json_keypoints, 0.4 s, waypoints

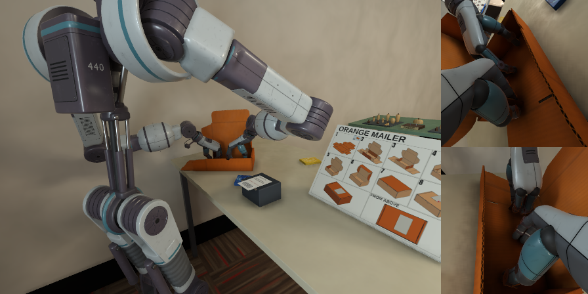R 620 -40 23, 0 0 -100, 17 98 0, 75, tips 22 10 153, 30 105 155, 6 105 154. L 602 106 24, 34 17 -92, -47 88 -1, 0, tips 20 -47 152, 26 -64 153, 6 -63 154. Base. Camera -433 -581 481, 82 50 -29, 50 -86 -9
{"right": {"points": [619.3, -40.4, 142.7, 611.4, -87.0, 22.7, 627.8, 6.5, 22.8], "thumb": [22.0, 9.8, 153.4], "index": [30.2, 104.9, 154.5], "middle": [5.6, 105.3, 154.0]}, "left": {"points": [560.7, 85.9, 134.6, 596.9, 115.2, 23.6, 606.3, 97.5, 23.8], "thumb": [20.2, -46.6, 151.9], "index": [25.9, -64.1, 152.7], "middle": [6.1, -63.4, 154.1]}, "base": [0.0, 0.0, 0.000]}

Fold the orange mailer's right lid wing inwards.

{"right": {"points": [625.0, -40.9, 137.9, 618.7, -87.7, 17.8, 635.2, 5.9, 18.1], "thumb": [21.7, 11.0, 153.5], "index": [30.0, 104.6, 154.6], "middle": [5.4, 106.3, 154.2]}, "left": {"points": [564.4, 88.0, 123.7, 599.3, 118.4, 12.5, 608.9, 100.3, 12.5], "thumb": [20.2, -45.6, 151.9], "index": [24.9, -64.1, 152.7], "middle": [5.8, -64.2, 154.0]}, "base": [0.2, -0.3, -0.001]}
